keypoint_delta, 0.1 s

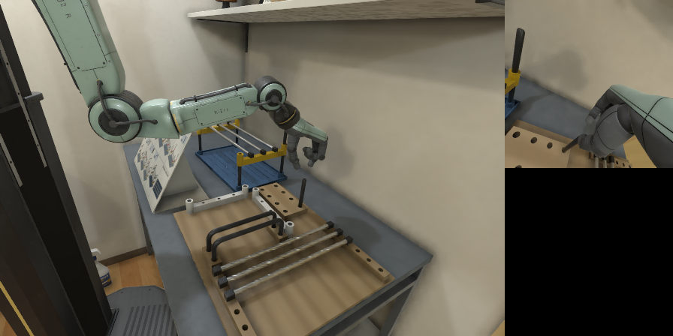R 175 338 691, 8 100 6, 95 -9 31, 13, tips 20 33 148, 20 79 150, 8 52 90, -13 48 80. Base. Camera 524, 2 46 89, 100 -5 0

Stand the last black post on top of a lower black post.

R509523495494500493495502491t499500500i500500500m500500499r500500499 B500500500
